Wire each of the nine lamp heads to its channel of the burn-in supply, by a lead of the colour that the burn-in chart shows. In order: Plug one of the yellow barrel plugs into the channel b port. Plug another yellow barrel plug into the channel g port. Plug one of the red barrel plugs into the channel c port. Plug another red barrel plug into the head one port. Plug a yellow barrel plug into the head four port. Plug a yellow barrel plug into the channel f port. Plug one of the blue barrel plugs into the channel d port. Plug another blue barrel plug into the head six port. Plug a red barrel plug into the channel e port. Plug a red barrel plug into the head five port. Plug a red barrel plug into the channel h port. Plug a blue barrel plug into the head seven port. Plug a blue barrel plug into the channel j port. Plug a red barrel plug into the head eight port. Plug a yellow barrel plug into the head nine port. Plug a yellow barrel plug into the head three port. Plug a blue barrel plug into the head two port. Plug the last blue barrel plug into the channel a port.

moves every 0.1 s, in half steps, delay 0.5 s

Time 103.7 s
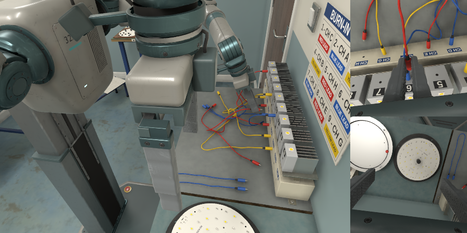C539 R497565303500600500521500598128e424477264 L567639428540591490522500597011e523564514

hold
hold
hold
hold
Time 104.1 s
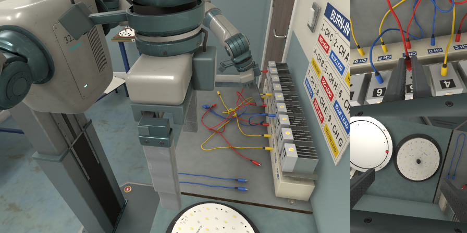C539 R497565303500600500521500598128e424477264 L576643439540591490522500597011e518563523

hold
hold
hold
L498498499
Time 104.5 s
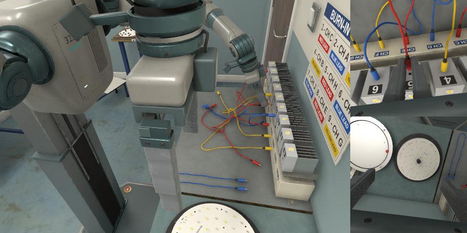C539 R497565303500600500521500598128e424477264 L579643439540591491522500597011e519564522

hold
hold
hold
L504498498
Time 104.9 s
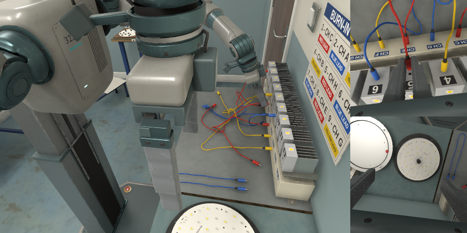C539 R497565303500600500521500598128e424477264 L579643439540591491522500597011e519564522

L508498496
L512498493
L513498495
L514496497
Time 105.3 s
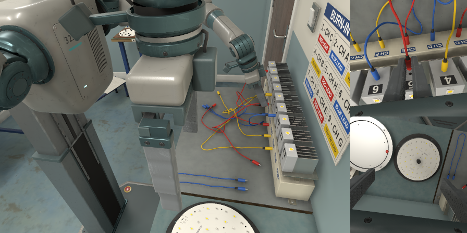C539 R497565303500600500521500598128e424477264 L579643438540591491522500597011e519564521

L514496497
L517496497
L518496495
L519494496499502497500
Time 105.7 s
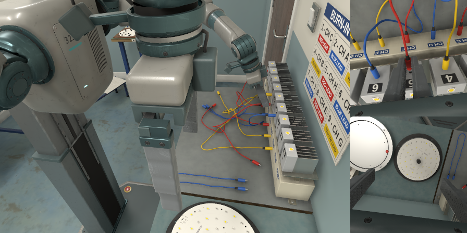C539 R497565303500600500521500598128e424477264 L581643438540591491522500597011e520564520

L521494495
hold
L512496496
L503496499
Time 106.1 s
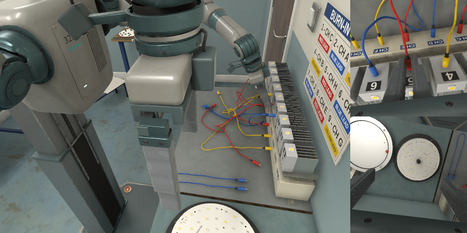C539 R497565303500600500521500598128e424477264 L583643437539591491522500597011e521564519

L494498501
L493498500
L493498500
hold
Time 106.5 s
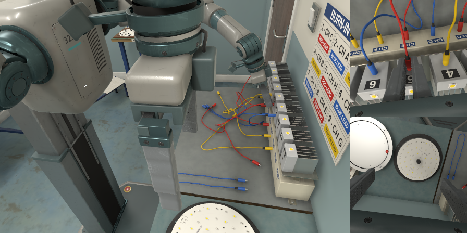C539 R497565303500600500521500598128e424477264 L584643437539592491523500597011e521564518

hold
L493498500500500500511
hold
hold
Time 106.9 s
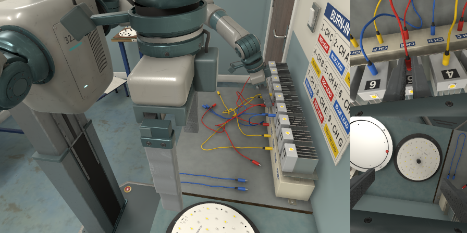C539 R498565303500600500521500598128e424477264 L584643437540591491523500597011e521564519

L499498502
L493488503
L481470504e498480511
L468454493498508499500
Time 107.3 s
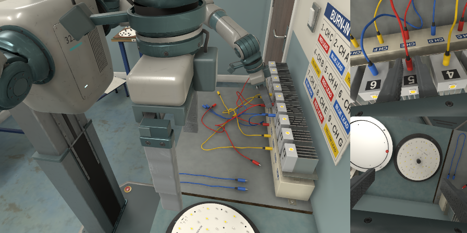C539 R497565303500600500521500598128e424477264 L583643437541591491523500597022e521564519

L459448475498520499500
L454456440498536496503
L450466403498550496500
L447486375497556493500e529500454
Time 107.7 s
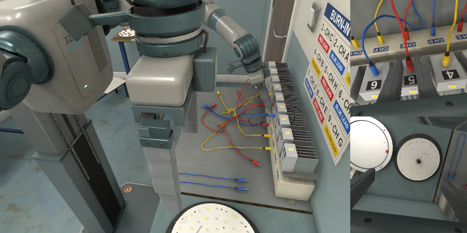C539 R497565303500600500521500598128e424477264 L583642437541591491523500597022e521564519

L446506362497554493500
L449538369496542495500
L453572384496530495500
L459602403495520497500
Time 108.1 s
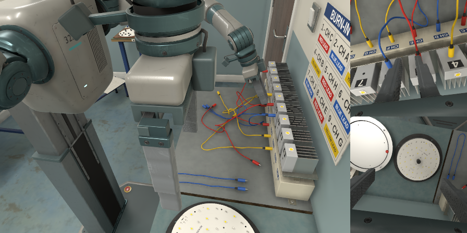C539 R497565303500600500521500598128e424477264 L576634432540590484536500593025e520560521

L467616417495512497500e506586430
L472616435495508497500e501578438
L480606455497508498500
L486588474497508498500
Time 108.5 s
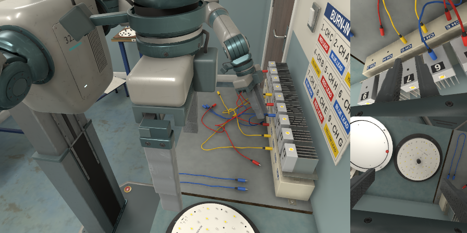C539 R497565303500600500521500598128e424477264 L568637409537589472561500579025e525562512

L493570488498510499500
L495548497
L497526501
L499508502
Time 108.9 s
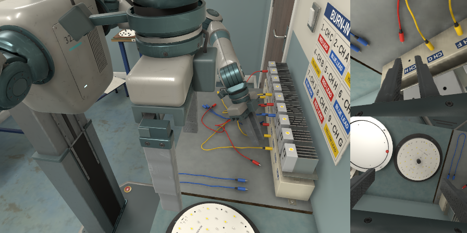C539 R497565303500600500521500598128e424477264 L562656395536587467567500574025e527575500

hold
hold
hold
hold
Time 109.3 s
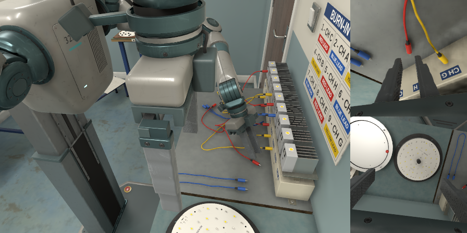C539 R497565303500600500521500598128e424477264 L561668392534587465571501571025e526583496

L498498503
hold
L498498503
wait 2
L502514501502502501500
L504530501504502501500
L504542501
L502542501
L501536503
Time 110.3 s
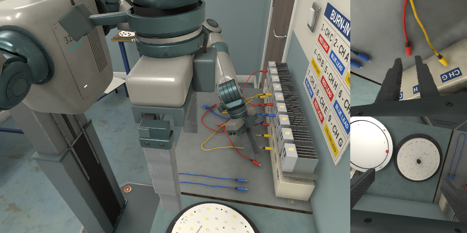C539 R497565303500600500521500598128e424477264 L561669392534587465571501570025e525584496

L499526502
hold
hold
L499500502
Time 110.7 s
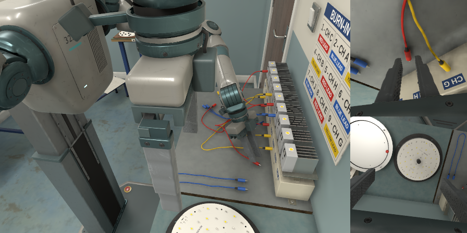C539 R497565303500600500521500598128e424477264 L562674392534588466572500570025e525585494

L499498502500498500475
hold
hold
hold
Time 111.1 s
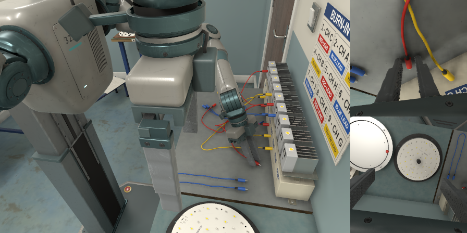C539 R497565303500600500521500598128e424477264 L562678392534588466572499570025e524588493

hold
hold
L499474502500496500500e508484498
L497450501500492500500e512474501
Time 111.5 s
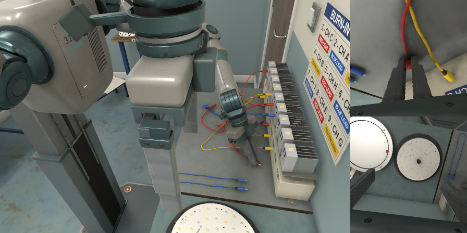C539 R497565303500600500521500598128e424477264 L562678392534588466571500570011e524589493

L494422498500480500500e514470497
L486414493500466500500e513480485
L475434483500442500500e510510453
L471470475500424500500e503540420
L495508472500430500500
L530528474500448500500
L549534480500470500500
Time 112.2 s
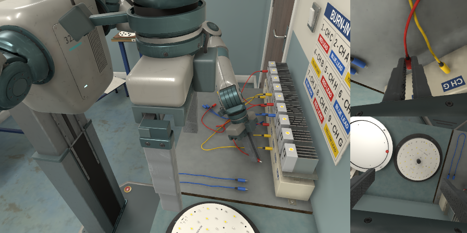C539 R497565303500600500521500598128e424477264 L562672392536588468568500574011e525585494

L549526488498484499500
L532514495498492499500
L514506500
hold
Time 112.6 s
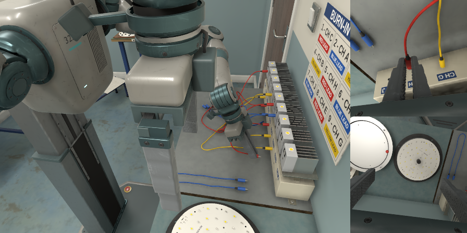C539 R497565303500600500521500598128e424477264 L559665389544588483536500593011e526589484

hold
hold
hold
L504498501
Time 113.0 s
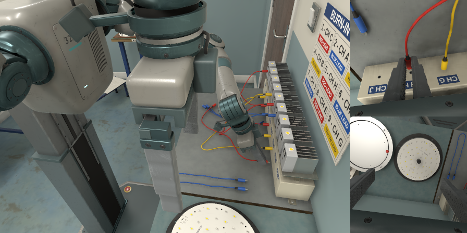C539 R497565303500600500521500598128e424477264 L567670386546588489523500597011e526593476

L508498498
L514498497
L514498497501500498500
L516496498
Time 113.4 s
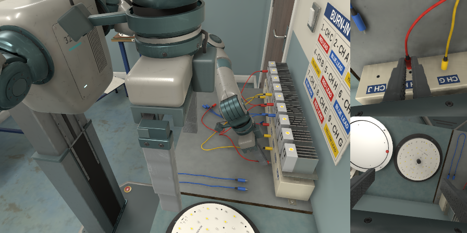C539 R497565303500600500521500598128e424477264 L567670386546588489522500598011e526593475

L514496497
L517496497
L519494496
L519494496
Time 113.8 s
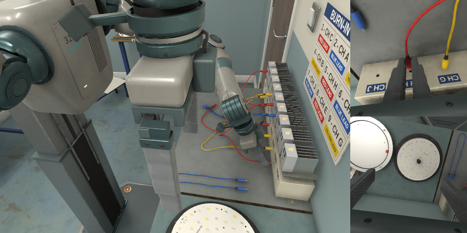C539 R497565303500600500521500598128e424477264 L569670385546588489522500597011e526593475

L522494496
Le505492496
L514494497
L503496499
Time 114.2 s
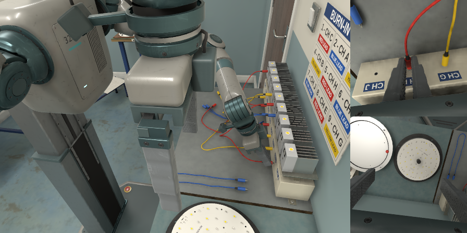C539 R497565303500600500521500598128e424477264 L571670385546588490522499598011e526593473

L494498501
L493498503
hold
hold
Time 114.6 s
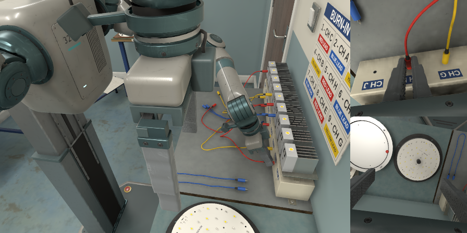C539 R497565303500600500521500598128e424477264 L572670385545589490522499598011e527592473

hold
L494496501499500502511
hold
hold
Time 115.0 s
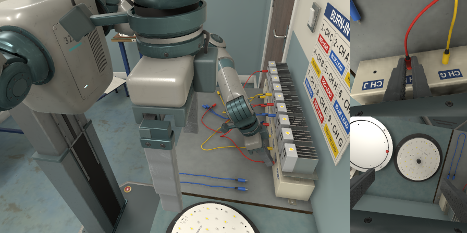C539 R498565303500600500521500598128e424477264 L572670385547588490522499598011e527592473

L498498503
L492488504
L481470507
L464452503499502494500
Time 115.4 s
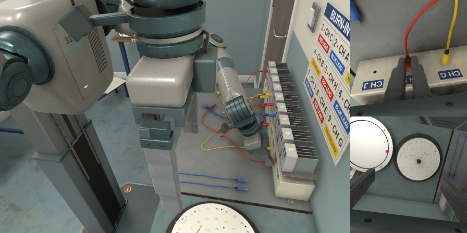C539 R497565303500600500521500598128e424477264 L572670385547588490522499598011e527592473

L448442494498502489500
L426448474494504477503e495508497
L403462454490506462500e484536474
L394490443489508456500e472560459
